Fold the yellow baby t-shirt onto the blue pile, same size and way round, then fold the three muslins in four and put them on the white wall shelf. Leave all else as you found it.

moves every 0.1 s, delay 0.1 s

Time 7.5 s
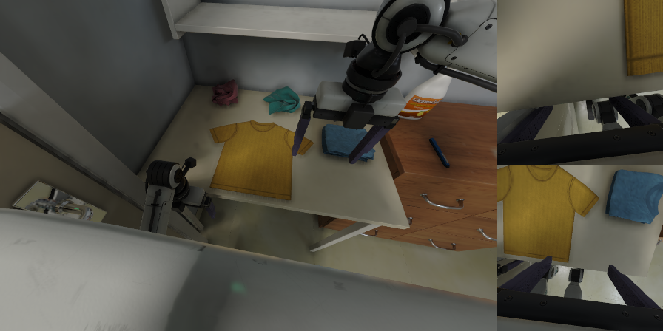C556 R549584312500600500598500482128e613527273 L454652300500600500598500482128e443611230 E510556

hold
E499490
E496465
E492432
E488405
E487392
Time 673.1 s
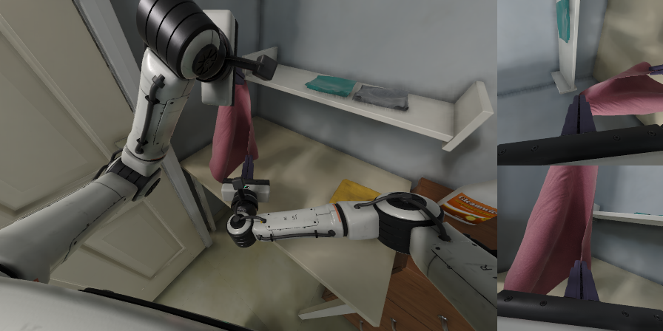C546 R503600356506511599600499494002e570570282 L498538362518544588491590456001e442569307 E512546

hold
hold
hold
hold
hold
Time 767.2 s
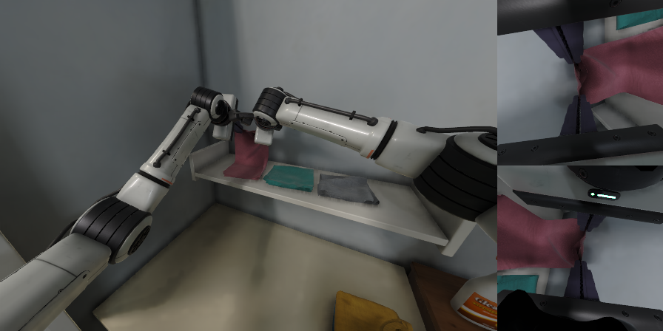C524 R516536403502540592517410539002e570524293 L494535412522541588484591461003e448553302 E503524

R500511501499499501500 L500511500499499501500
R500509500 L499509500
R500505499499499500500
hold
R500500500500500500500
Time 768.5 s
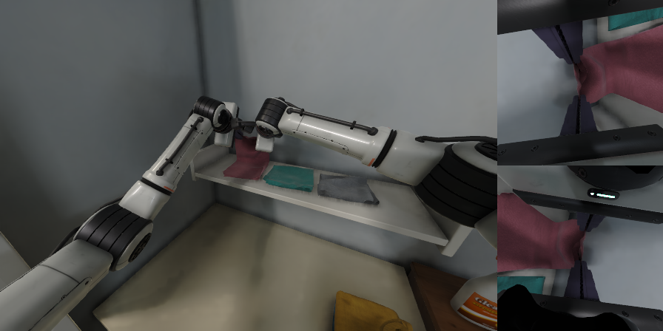C524 R516542403500542591516410541002e572527293 L494542411521543588484590459003e447557301 E503524

R498505492499499500500 L497505490
R498506492 L497506490499499500500
R497507491 L497508489
R496509490499499500500 L496509488499499500500e498514497
R497510489 L496510488
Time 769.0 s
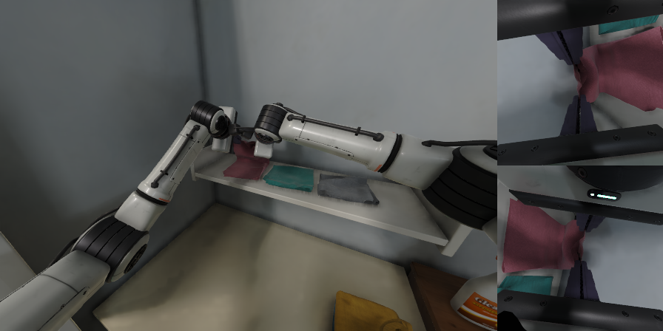C524 R514545398499542591516411542002e574528293 L493545406519544587485589458003e444563300 E503524

R497510489498499501500 L497510487498499501500
R497511490 L496512487
R497512490498499501500 L497512488498499501500
R497513490498499501500 L497512489498499501500
R497511491498500501500e503500499 L497512490498500501500
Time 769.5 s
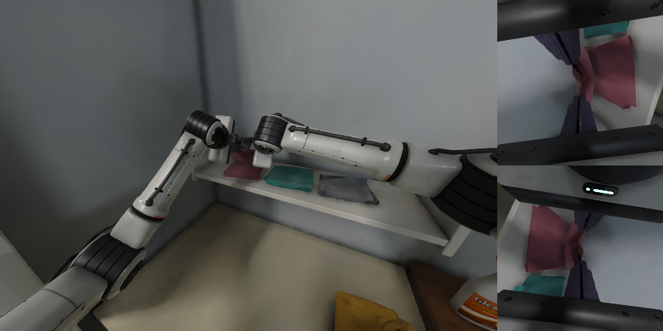C524 R513551392497545589516412545002e578530293 L491551398517547587484588455003e442570298 E503524

R497510492497500500500 L497511491497500501500
R497509493497500500500 L497510491497500500500
R498509493498500501500 L498509492498500500500
R499508494498500501500 L498508493498500501500
R499507495 L498508494498500501500
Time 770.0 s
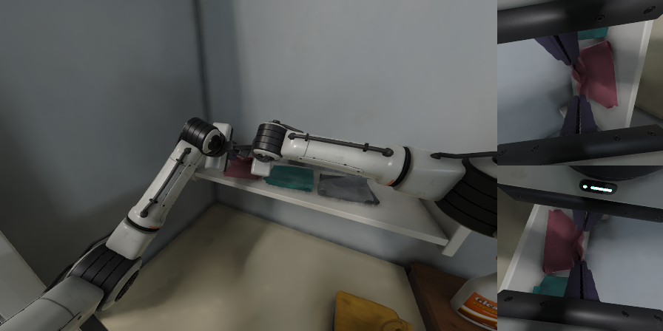C524 R511557388496549587517414548002e579531293 L489557393517551585484586452003e440575297 E503524

R499504497499500500500 L499505497
L500502499499500500500
L500500500
hold
hold
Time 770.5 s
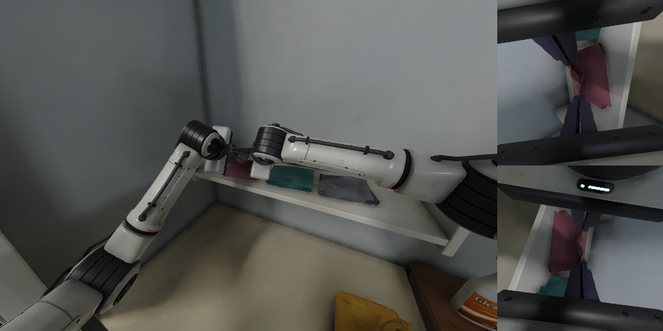C524 R511559387496550587517415550002e580531293 L488559392516553583483585450003e440576296 E503524

R499502498 L499501498
R498504496499500501500 L499504497500500501500
R498506495 L498506496499500501500
R498507494499500501500 L497507495
R498508494498500500500 L497507494499500501500
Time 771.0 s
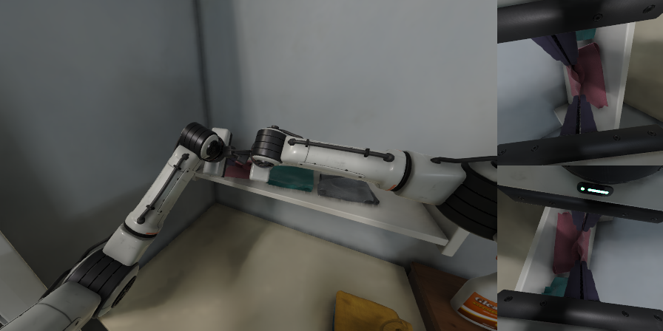C524 R510560385496551586518416550002e580532293 L488561390516553583482584449003e439577296 E503524

R498507494498500500500 L498507495498500501500
R497506495 L498506496
R498505496499500501500 L498506497499500500500
L499504498
hold
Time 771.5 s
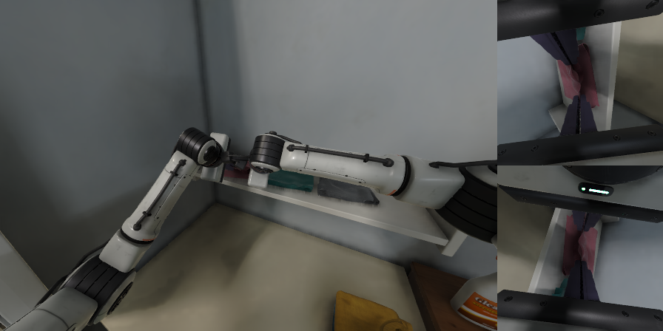C524 R509564382495553585519417553002e580533293 L487565388515555582482583447003e437579295 E503524

R500500500
hold
R500500500500500500515 L500500500500500500513
R500499500 L499499500
R501498499500499499500 L499499499
hold
L500499500
R500499500 L500499500
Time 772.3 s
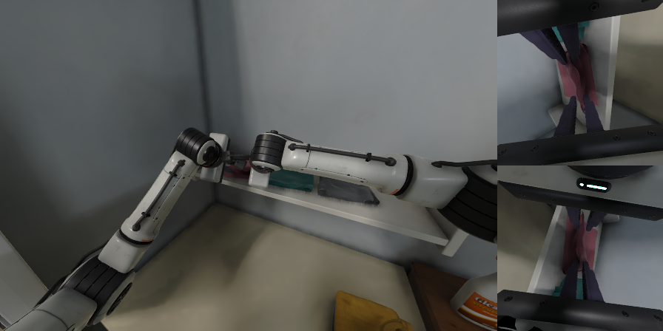C524 R509563382495553585518417553017e581533293 L486564387515555582482583447016e437579295 E503524

R499498498 L499498498
R498498495 L498498495
R497498493 L497499493
R497499491 L497500491
R496501490 L497500490
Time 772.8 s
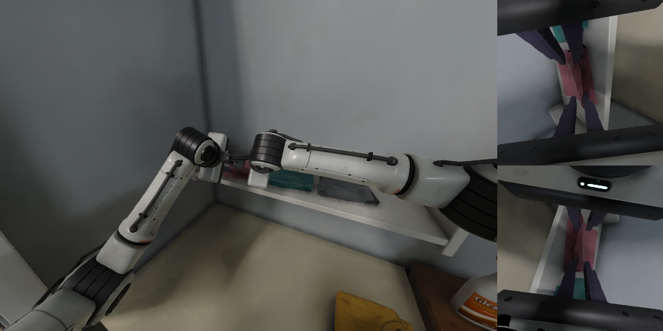C524 R508563380495553585518417553017e581532293 L485564386515555582482583447016e436580294 E503524

R496501489 L496500489
R496499488 L495500488
R495496487 L495498487
R495495487e499493499 L495494487
R495493487e498492499 L496492487
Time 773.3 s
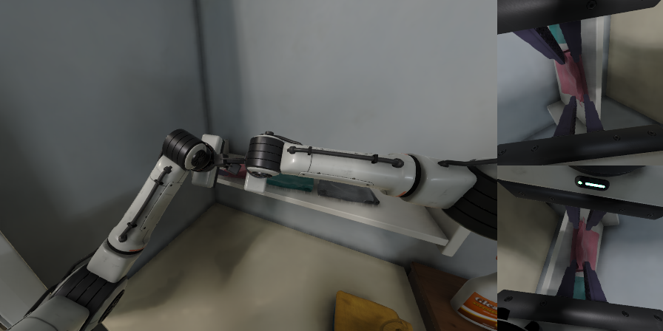C524 R506562373495553585518417553017e581531293 L483563379515555582482583448016e433582293 E503524

R496491489e497492499 L497491489
R497494494 L498494494
R500498498
R500500500
hold
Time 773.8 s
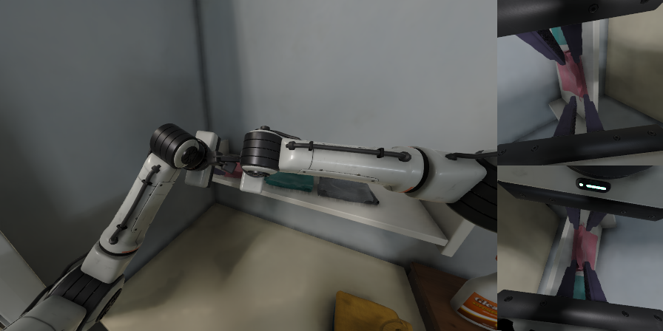C524 R504559369495553585518417553017e580529292 L482560374515555582482583447016e432582293 E503524

B499500500
B492500500
B479500500
B465500500
B453500500
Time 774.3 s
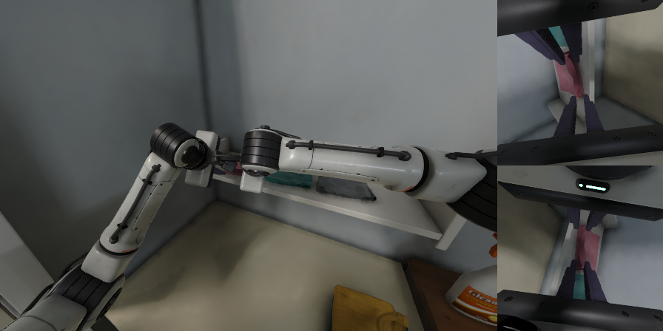C525 R504559369495553584518417553017e580528291 L482561374515556582482583447016e432581292 E503524

B446500500
L500499499 B443500500
B444500499
B449500499
B457500500
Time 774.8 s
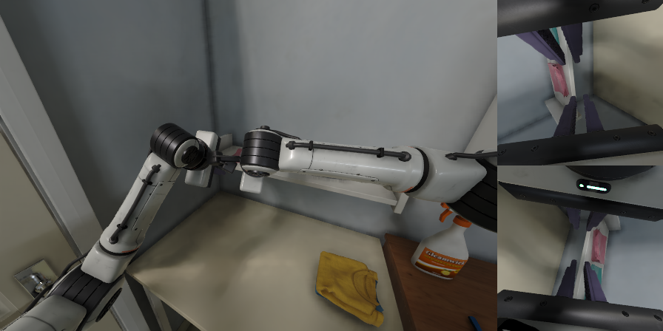C524 R504559369495553585518417553017e580529295 L482560374515555582482583447016e433582296 E503524

B469500500
B483500500
hold
hold
hold
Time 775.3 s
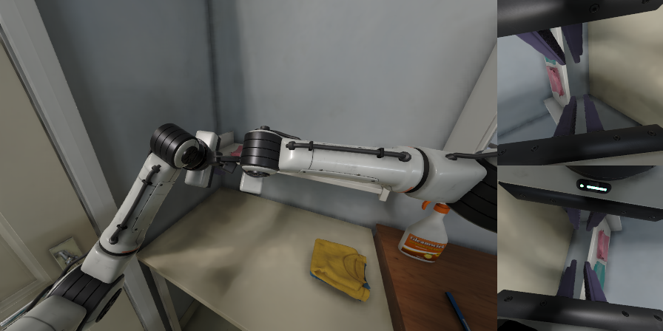C524 R504559369495553585518417553017e580529292 L482560374515555582482583447016e432582293 E503524

hold
hold
hold
hold
R503509499500500499515 L500509500500500500515
R507519497499501499533 L500519501500501499533
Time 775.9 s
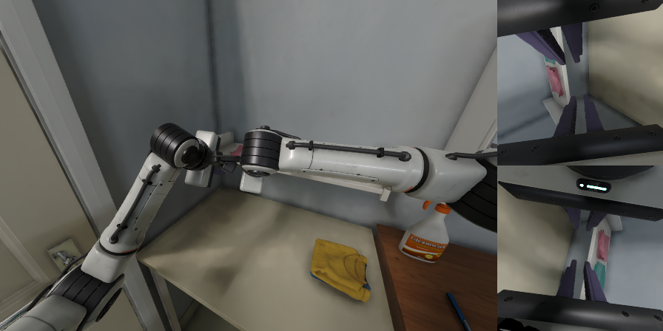C524 R504559369495553585518417553017e580528292 L482560374515555582482583447016e432582293 E503524

R509525496499501499500 L499525502
R510527496499501499540 L499527501500501499540
R512531495498502498536 L500530501499501499540
R513533495498502498539 L500534501499501499540
R513535495498502498500e505512500 L499535502499501499531
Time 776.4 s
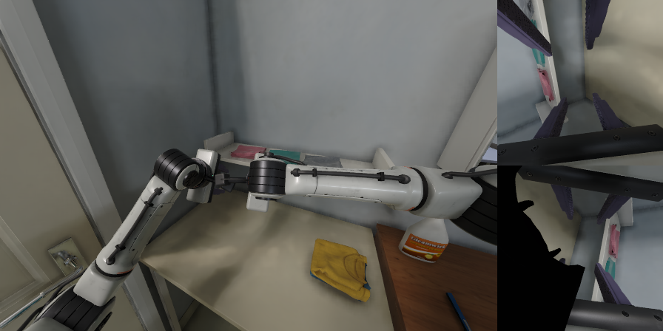C524 R509573367498555584517418554073e584535292 L481574375518556581482583447065e429590287 E503524

R513534495498502498520 L500534502500501498528
R511531495499501498500 L499532501
R510528496499501498514 L499529501500500499514
R509525496 L500525501499501499500
R508521496499501499500 L500520500
